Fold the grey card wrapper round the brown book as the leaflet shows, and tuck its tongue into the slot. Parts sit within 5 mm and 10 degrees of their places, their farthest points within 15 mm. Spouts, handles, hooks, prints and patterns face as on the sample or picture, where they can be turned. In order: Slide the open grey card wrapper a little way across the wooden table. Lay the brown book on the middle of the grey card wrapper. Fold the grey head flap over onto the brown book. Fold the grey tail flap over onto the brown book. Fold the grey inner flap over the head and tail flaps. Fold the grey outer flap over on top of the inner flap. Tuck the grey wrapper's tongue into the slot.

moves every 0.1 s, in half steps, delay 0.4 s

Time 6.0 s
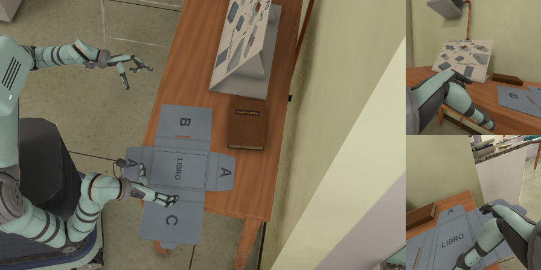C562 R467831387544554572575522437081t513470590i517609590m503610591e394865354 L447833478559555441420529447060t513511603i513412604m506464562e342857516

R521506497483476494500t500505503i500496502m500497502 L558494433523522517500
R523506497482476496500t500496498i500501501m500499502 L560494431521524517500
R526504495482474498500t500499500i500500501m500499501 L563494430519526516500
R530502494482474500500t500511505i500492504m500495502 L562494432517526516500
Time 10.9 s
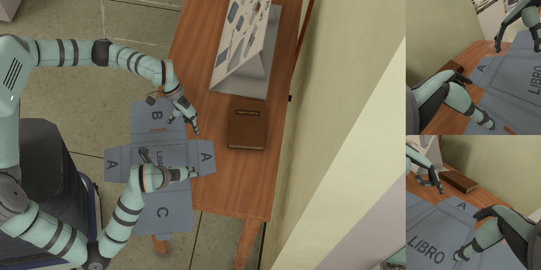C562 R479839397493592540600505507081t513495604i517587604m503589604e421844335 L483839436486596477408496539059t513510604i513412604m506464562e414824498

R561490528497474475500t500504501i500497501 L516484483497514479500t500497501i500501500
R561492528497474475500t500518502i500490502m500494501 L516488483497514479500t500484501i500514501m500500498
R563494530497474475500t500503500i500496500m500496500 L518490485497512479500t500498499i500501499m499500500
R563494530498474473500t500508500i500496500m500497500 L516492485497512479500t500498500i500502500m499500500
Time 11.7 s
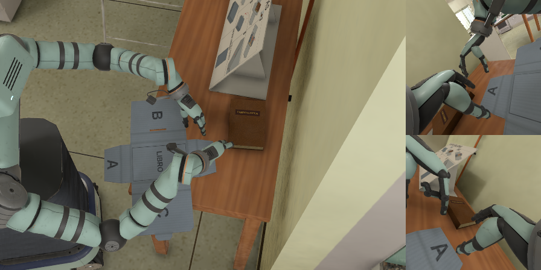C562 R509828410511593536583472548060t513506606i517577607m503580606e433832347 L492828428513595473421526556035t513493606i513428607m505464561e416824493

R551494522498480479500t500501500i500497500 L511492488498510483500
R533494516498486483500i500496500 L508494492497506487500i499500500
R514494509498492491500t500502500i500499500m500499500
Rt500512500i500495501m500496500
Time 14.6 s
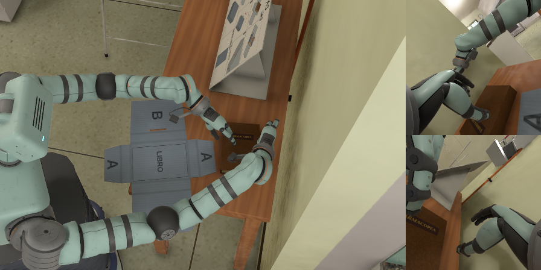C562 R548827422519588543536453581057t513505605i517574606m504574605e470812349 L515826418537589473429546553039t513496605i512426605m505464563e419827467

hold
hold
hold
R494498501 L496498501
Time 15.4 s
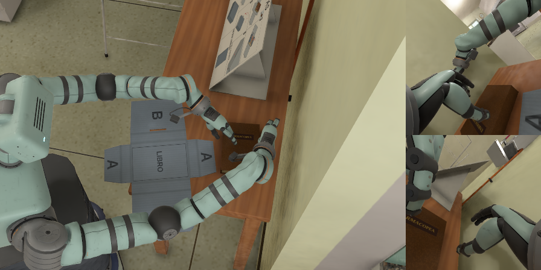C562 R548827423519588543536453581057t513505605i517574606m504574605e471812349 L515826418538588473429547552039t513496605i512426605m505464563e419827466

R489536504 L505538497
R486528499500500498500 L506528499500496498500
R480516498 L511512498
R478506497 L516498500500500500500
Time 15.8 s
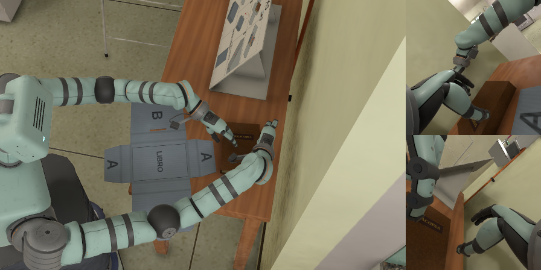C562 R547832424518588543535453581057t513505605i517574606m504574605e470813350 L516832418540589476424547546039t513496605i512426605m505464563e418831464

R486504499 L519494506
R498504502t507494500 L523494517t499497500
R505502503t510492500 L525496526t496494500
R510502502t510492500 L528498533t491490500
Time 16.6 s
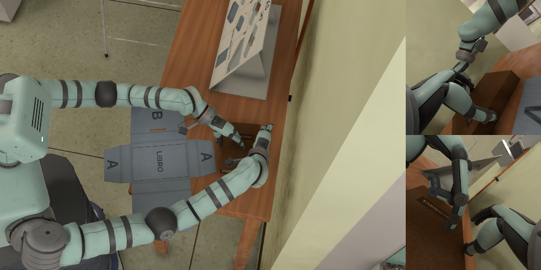C562 R546838425519588543534453582053t507509604i517574606m504574605e469817350 L522838420541589477422546542047t523504604i512426605m505464563e420829461

R481498484t515490500 L525494526t483480500
R478498487t516492500 L522492519t485479499
R483498494t517495500 L512492509t489479499
R488496499t517498500 Lt495480498
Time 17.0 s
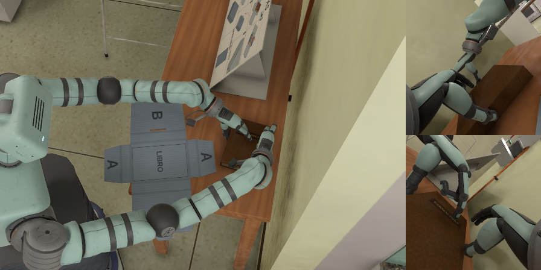C562 R548838424518588543533453582053t508508604i517574606m504574605e469815350 L527838427540589477422546542047t524504603i512426605m505464563e422825461

Rt516501500 Lt500481499
Rt516502500 Lt502481499
Rt515504500 Lt504482500
Rt514505500 Lt506483500
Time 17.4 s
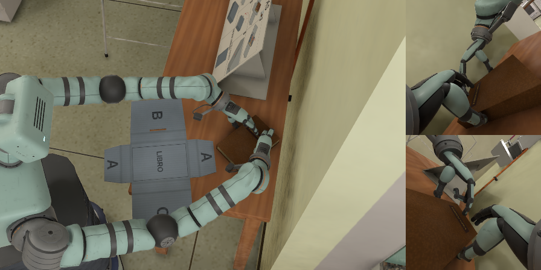C562 R546838420519588543533453582063t510499604i517574606m504574605e469821346 L533839433540589478422546543041t505498603i512426605m505464563e425820459

Rt514506500 Lt509483500
Rt513507500 Lt511484501
R488498510t513508500 L499492487t513484501
R485498513t513509500 L500492484t514484501
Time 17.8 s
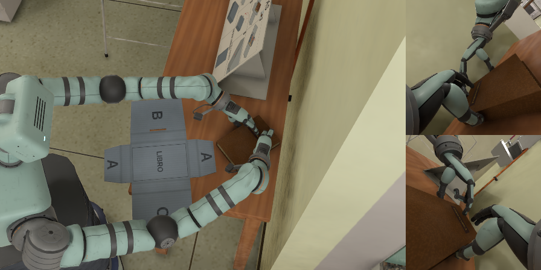C562 R545838420519588543533453582064t513498604i517574606m504574605e469821345 L533839433541589478422546543038t501495602i512426605m505464563e425820459

R485498513t513511500 L500490482t517482501
R487498513t515512500 Lt519481501
R489496512t516513500 L501492486t521479501
R491494512t517514500 L501490486t523478501
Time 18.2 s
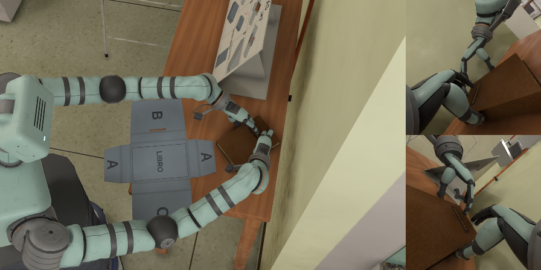C562 R545838420519589543533454582063t513498604i517574606m504574605e468822345 L533839433541589478422546543039t501496603i512426605m505464563e425820459

R492490510t517516499 L499486485
R492484510t518517499 L497484485t521475500
R492476510t518518499 L497474487
R488464510t519519499 L492464490t517472500
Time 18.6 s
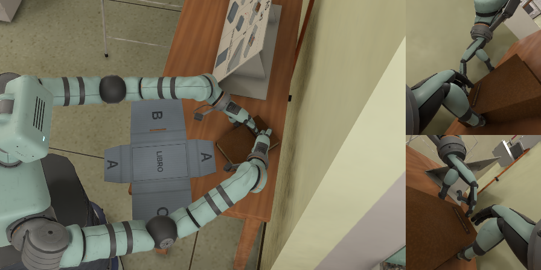C562 R544838421519589542533454582063t510499604i517574606m504574605e468822345 L533839432540589479422546543044t502501603i512426605m505464563e426819459

R470458516t519519498 L476458497495496497500t515471500
R452462522t520519498 L458462505495494497500t513470500
R429474533t520519498 L437472517497492497500
R409484541503504503500t520519498 L419486523496490499500t512469499
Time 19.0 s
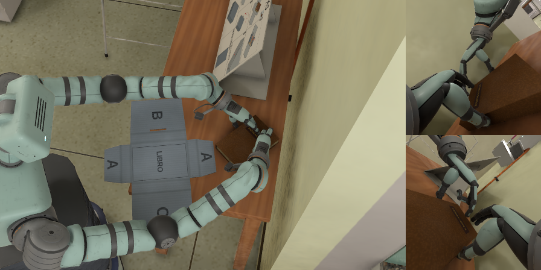C562 R545837420519589542533454583062t509500604i517574606m504574605e469821345 L533837432540589479422545544047t510504603i512426605m505464563e426819459

R400490543 L412492526496488499500
R400492545t521519498 L412492527496488499500t512469499
R402492546503504503500 L414492528496488499500
R403492548 L415492532496488499500
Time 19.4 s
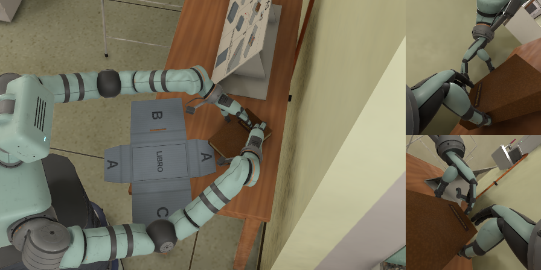C562 R537831423519589542533454582059t510503604i517574606m504574605e467826343 L525831436542589480421546541047t511504604i512426605m505464563e420824468

R404492554t521520498 L418492537496490499500t513469499
R409492560t521520497 L421494542496490499500
R414490565503504503500t521521497e479510540 L426494547496490501500t514470498e433516532
R417492568e488498536 L431494552496488501500
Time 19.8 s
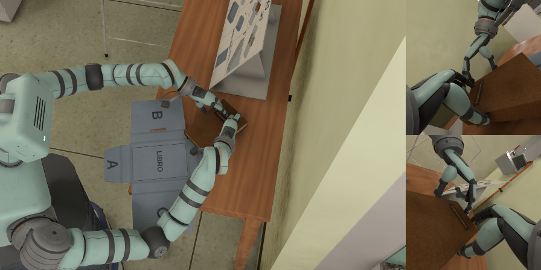C562 R518831431520589542534454582059t511503604i517574606m504574605e462836342 L506831445544589484418546534045t510502604i512426605m505464563e405833481

R419492570t521522497e501484531 L435494553496490499500
R426490567e510472529 L440494550496490499500
R441492552e504478530 L453494537496492499500
R457492536t521523497e501484525 L471492520496494499500
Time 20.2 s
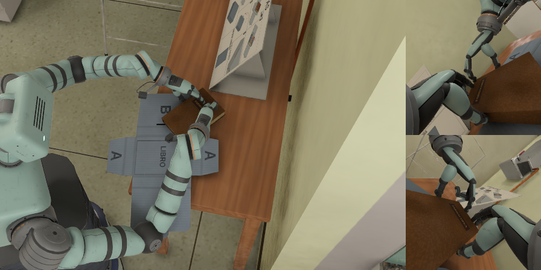C562 R500831442520589541535454581059t512503604i517574606m504574605e457840347 L488831457545589487416546527043t507500604i512426605m505464563e388837491

R473490521e500490516 L487494503
Rt520524497e497496512
Lt518476499
R490492508503504503500
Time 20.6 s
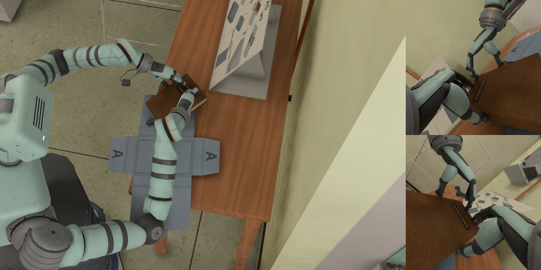C562 R487831454521589541535454581059t513502604i517574606m504574605e458836352 L475831470545589490414547522040t505497604i512426605m505464563e373837497

Rt519525497 Lt519476499
hold
hold
Rt519525496 Lt520475499
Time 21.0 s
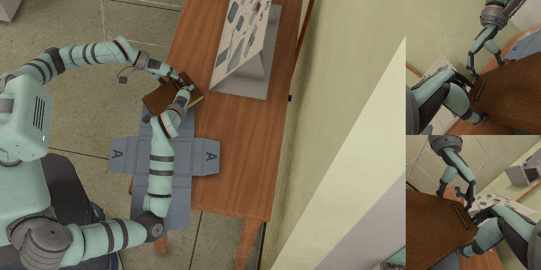C562 R485831456520589542535454581059t514503604i517574606m504574605e458835353 L474831472545589490414546521039t504496604i512426605m505464563e371836498

hold
Rt518525496
Lt521475498
hold
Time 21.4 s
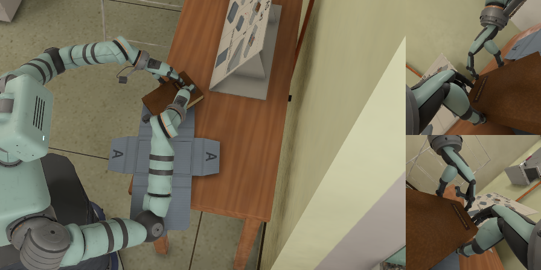C562 R485831456521589541536454581058t514504605i517574606m504574605e458835353 L474831472545589490414546521040t504497604i512426605m505464563e371836498

Rt517524496e507490504 Lt521475498
Re529464490
Re543442481 Lt521476498
Re543432481 Lt522476498
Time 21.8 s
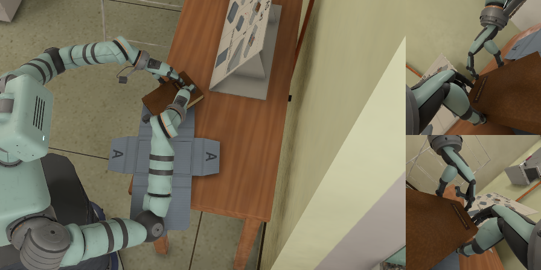C562 R485831456521589541536454581058t513504605i517574606m504574605e458835353 L474831472545589490414546521041t504498604i512426605m505464563e371836498

Rt518523496e538428486
Re532426493 Lt522475498
Re518450500 Lt521474498
Lt521473498
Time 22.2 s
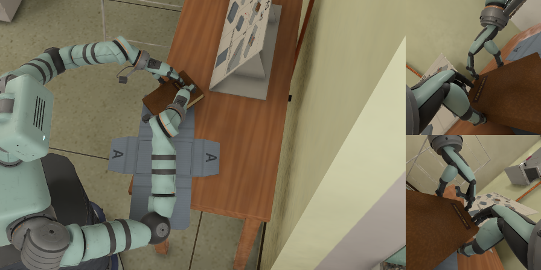C562 R485832456521589541536454581056t512505604i517574606m504574605e464828349 L474831472545589490414546521041t504498604i512426605m505464563e371836498

Rt519521497
R488490506
Rt519520497 L501490486t521472498
B500500499
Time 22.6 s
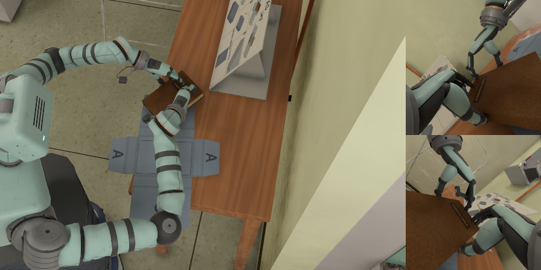C562 R485832456521589541536454581055t511506604i517574606m504574605e471814345 L474831472545589490414546521042t507499604i512426605m505464563e371837498

Rt519520497 Lt520471498 B497502492
B493505480
Rt519520498 B488507467
Rt519519498 Lt520472497 B484510455
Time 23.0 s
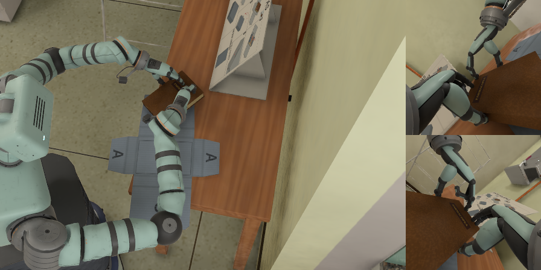C562 R485831456521589541536454581056t511506604i517574606m504574605e471813345 L474831472545589490414546521042t507499604i512426605m505464563e371836498

B481513445
B478515437
B476516430
Lt520473497 B475517426
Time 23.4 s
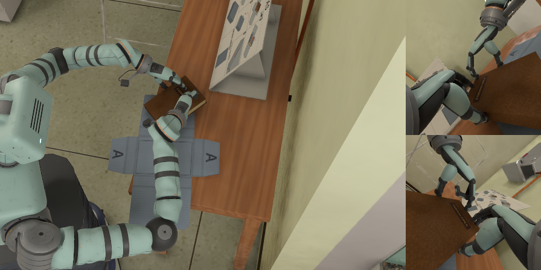C562 R487832449523589540540454579057t511505604i517574606m504574605e467813339 L476831466544589488415546526041t507498604i512426605m505464563e375836497

B475518426
B475517428
Rt520522498 B476516432
B479515438
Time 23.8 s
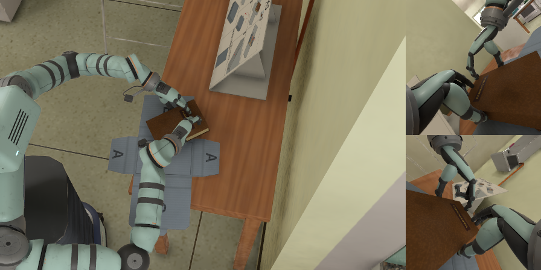C562 R488831425530589535554454570059t511503604i517574606m504574605e447814321 L480831443541589480421546541040t508497604i512426605m505464563e387836494

Lt520474497 B482513447
B485510457
B489506469
Rt520523497 B494503483
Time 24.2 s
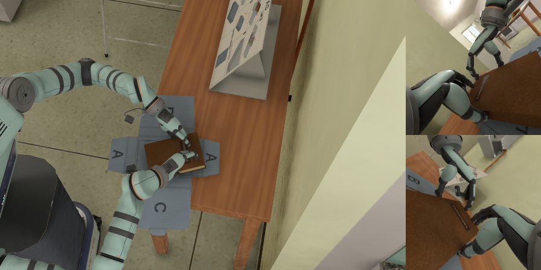C562 R484831397537589528568454556059t511503604i517574606m504574605e421814304 L480831416536589471432546558040t508497604i512426605m505464563e401836486

hold
Rt520524497
hold
hold
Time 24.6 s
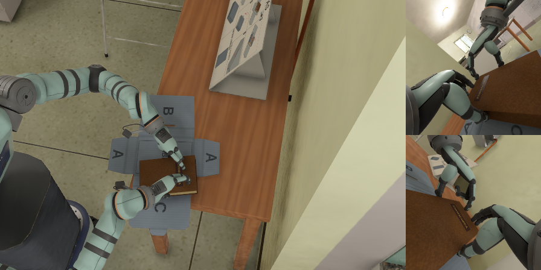C562 R478831381541589522575454547059t510502604i517574606m504574605e404814297 L477831401532589466441546566040t509497604i512426605m505464563e408836480

Rt521523497
hold
Lt520474497
hold
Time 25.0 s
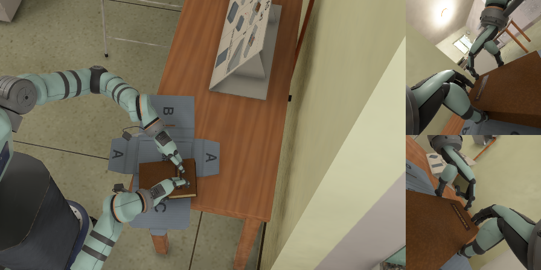C562 R478832379541589522576454546058t511503604i517574606m504574605e403813297 L478831399531589466441546567040t509497604i512426605m505464563e409836480

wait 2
R490490525 L492494500496496499500t520475496
R489492541504500501500 L492494517496492499500
R486494564504496501500 L491496539496488501500
R482496582506494499500 L489498557496484501500
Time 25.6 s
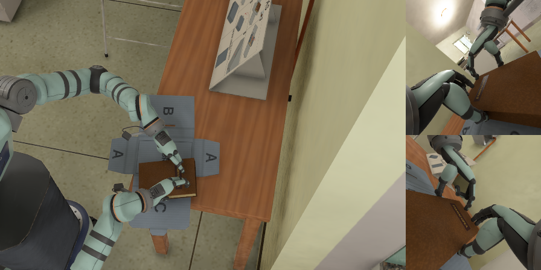C562 R478832380541589522576454546058t511503604i517574606m504574605e403813297 L477831399531589466441546567040t509497604i512426605m505464563e409836480

R478496589506496499500 L488500565496482501500t520474497
R478494587504496501500 L488498563496480501500e459508526
R482494570504496501500 L490496545496484501500e470510514
R487494548 L493496523498490502500
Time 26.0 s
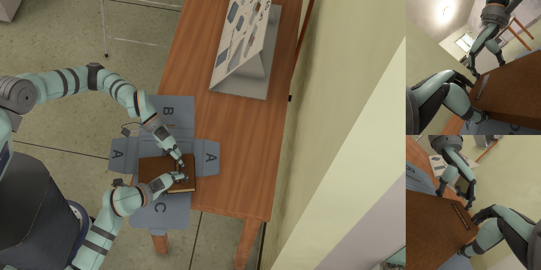C562 R477832384540589522575454547058t511503604i517574606m504574605e404814301 L477831404533589467440546565040t509497604i512426605m505464563e405836484

R492492529 L493496505498494502500t521475496
hold
hold
hold
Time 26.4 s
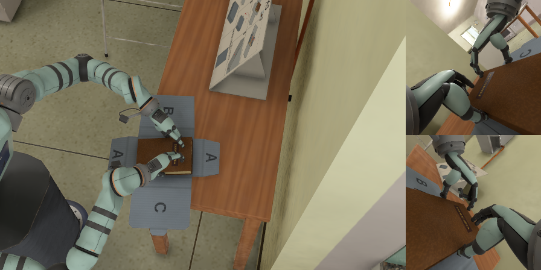C562 R474833400539589524573454551059t511503604i517574606m504574605e406815312 L476833420536589471432547557039t509496604i512426605m505464563e396836492

hold
Lt522479497
R495492511503500503500 L495496487495496503500
R499496512504496511500 L495502487493492511500t522480497
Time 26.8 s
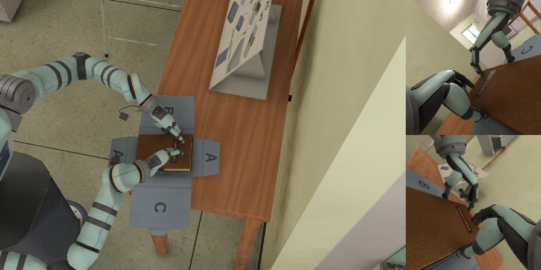C562 R473833403538589525573454551061t511501604i517574606m504574605e406815314 L476833423537589472431546556036t508493604i512426605m505464563e394836493

R503502513502496517500 L494508488494490519500t523480497
R503510513502496519500 L494514488494490519500t523481497
R499512512503496515500 L494518488495492515500
R495506511 L492514488t524481497
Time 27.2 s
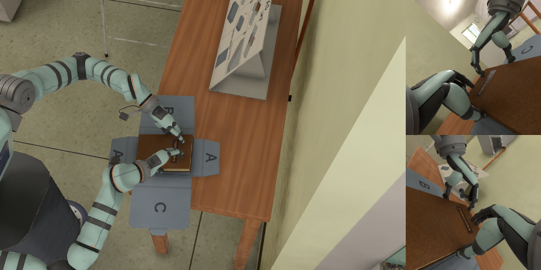C562 R473834403538589525573455552061t511501604i517574606m504574605e406815314 L476833423537589472430546555035t508492604i512426605m505464563e394836493

R494502509t520526497 L492506490
R492498507 L492500492t524482497
R491498502 L493498494t524483497
R492498500t519525497 L492498498
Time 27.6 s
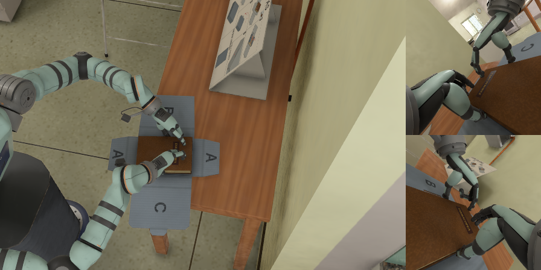C562 R474838404525593525575465556061t511500604i517574606m504574605e408811316 L476838423527592473422538551036t508493604i512426605m505464563e396835492

R493496496 L493498503t523486498
R495496495t517521497 L493498505t522488498
R495494493t514518497e499496494 L492496507t520491498
R494490490t512515498 L494494507t517494498
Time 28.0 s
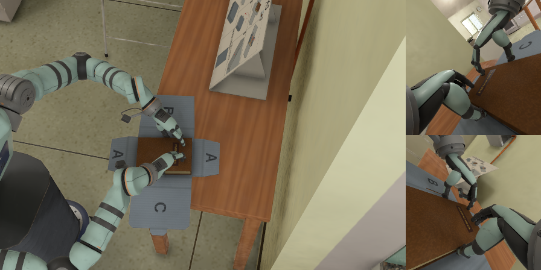C562 R474839403525594525575465557059t512503604i517574606m504574605e407812315 L476839424526592473422537550034t509491604i512426605m505464563e394835493

R495486487t509513498 L496488509t514498498
R497478485t507510498 L497480512t512499498
R499476487t505506499 L498478510t507501499
R499484494t502501500 Lt503503500
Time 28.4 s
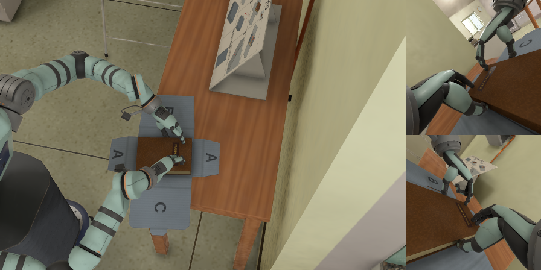C562 R473840400524593526575465556051t519511605i517574606m504574605e407812312 L475840427526592472422537550028t519485605i512426605m505464563e392835494

Rt499496501 Lt499505500
Rt492491501 L498496500t493507501
Rt488488501 Lt487507501
Rt489489500 Lt487505501
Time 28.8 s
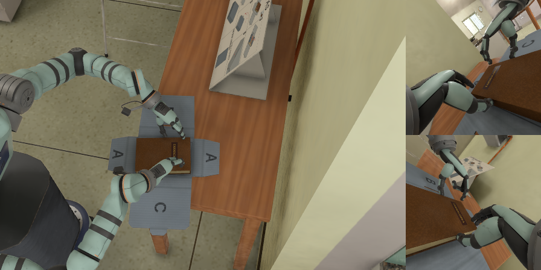C562 R473837397525593527575464556042t526519604i517574606m504574605e407811309 L475838430526592472421538549029t531486604i512426605m505464563e392833496

Rt493493500 Lt488503500
R499494496 L497494495
hold
hold
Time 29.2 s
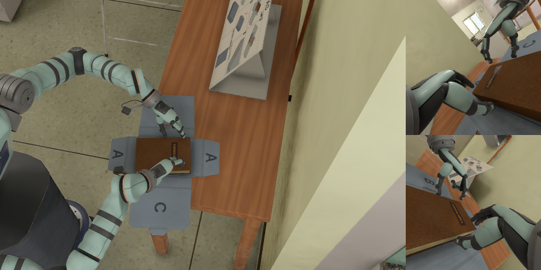C562 R473837397525593527575464555050t520512605i517574606m504574605e407811309 L476838430526592471421538549036t525493605i512426605m505464563e392833496

hold
R482494500500502502500t499498500i500502500m500502500 L513494497502506500500t499501500i500499500e521500488
R467492501499506504500t499496500i500504500m500504500 L535494491506512499500t500503500i501497500
R454492502499508504500t500495500i500505500m500505500 L562494487510522500500t500503500
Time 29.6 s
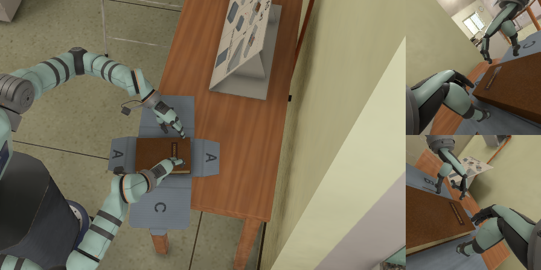C562 R474836397525593527575464555057t513505605i517574606m504574605e407811309 L475837429526592471421538549038t513495605i512426605m505464563e392833496

R444492504499508504500 L584494484514528501500t500503500i500498500
R440492503499510506500t500495500i500505500m500505500 L593494478514530501500t500504500i500497500e595474431
R439490505500510508500t500496500 L595494470516530502500t500503500e600472412
R448494513500508508500t500494500i500505500m500506500 L590498453516524503500t500504500i500496500
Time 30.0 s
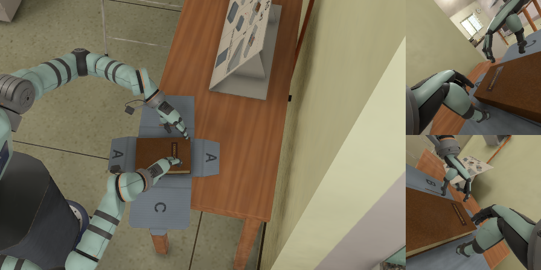C562 R470836397524594526577466554060t513503605i517576606m503576605e407811308 L479837429525593472424536553040t513496605i512425605m505464563e396832494

R460500524498506510500 L585502439515518505500
R475506538497504514500t500495499i500505499m500506500 L582506428517514508500t500503500i500497500
R488512544497502516500i500503499m500504500 L574508424517510508500t500502500i500498500
R495518534497500512500t500496499i500504499m500504500 L556512433513506507500t500502500i500498500
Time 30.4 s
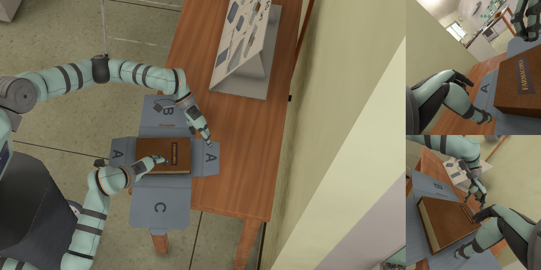C562 R458835398522595524582469548072t513497605i518583606m503582605e406813307 L499837424517596477437528573046t513501605i513421605m505464563e416825481

R496520520499500506500 L536514447509504504500
R494516507 L514516464
R496512501 L497516479504500499500
Rm500498500 L492510492
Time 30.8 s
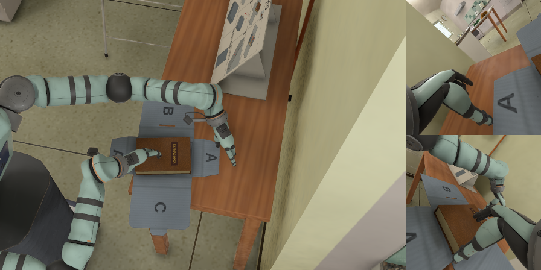C562 R452837406513597521586478545081t513492604i518587605m503588606e407813315 L518840410508599486445516582052t513505605i513417605m505464563e434813454

hold
Rm501496501
hold
Rm501496502
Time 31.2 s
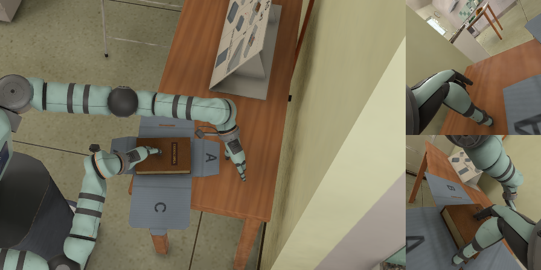C562 R452840408512597521587480545081t513489603i518588605m503592605e407814317 L523844402505599490447511584054t513506605i513416605m505464563e438803437

hold
Rm501495502
L491498502
Rm501494502
Rm500494502
hold
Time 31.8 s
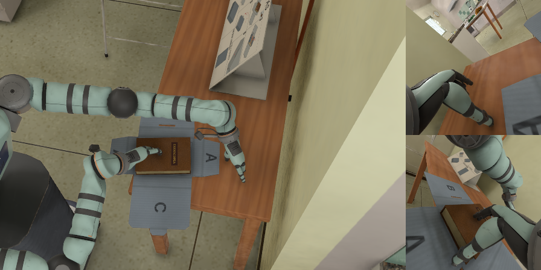C562 R452840408513597521587479545081t513489603i518588605m503592604e407814317 L523844402505599491447510584054t513506605i513416605m505464563e438803437

Rm500494502
Rm500493502 L492498500
L484498500
L475498501
R500506498 L473498502t501501500
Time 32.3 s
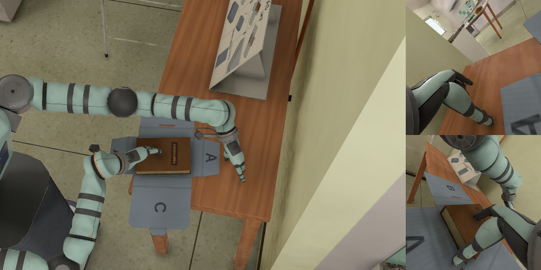C562 R452840408513597521587479545081t513489603i518588605m503591605e407814317 L522844402505599491447510584053t513505605i513416605m505464563e438805439

R502508498m501492502 L475498503
R502508498 L480498500
R502508498 L484496498
L488490499t507505499
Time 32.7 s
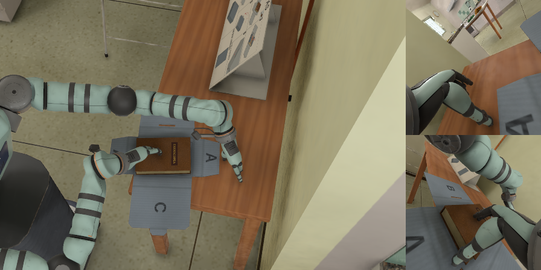C562 R452840408513597521587479545081t513489603i518588605m503591605e407814317 L520844402506599491447510584053t512505605i513416605m505464563e436810443

Rm499494502 L490480500498498502500t510506499
L490470500497498503500t512508499
Rm499495502 L485462501493500511500t514509499
Rm499496502 L481460502487500522500t516510499
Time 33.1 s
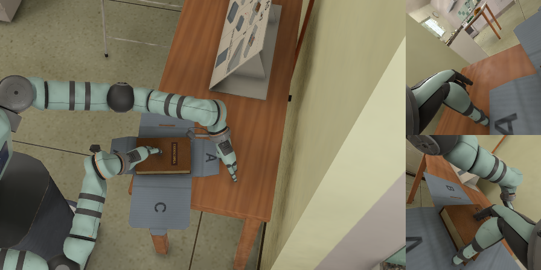C562 R453840408513597521587478545081t513489603i518588605m504589605e407814317 L516844402506599491447510584050t506502605i513416605m505464563e434814449

L477462501483502529500t518512498
L473468502481502531500t521514498
Rm498496502 L469474503479500532500t521513497
R496508499m498496502 L470474504479502532500
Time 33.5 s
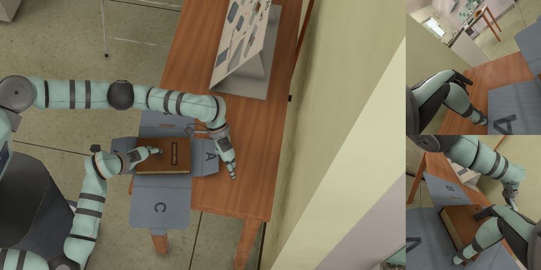C562 R453840409513597522587478545081t513489603i518588605m504588605e407814317 L515839403502599489447511584047t504500605i513416605m505464563e435812450

L471480502481502529500t507503498
R497508497 L471484502485502523500t501501499
R497510497499500506500 L479488503490502516500t499499500
Rm500495501 L487492501t499498501
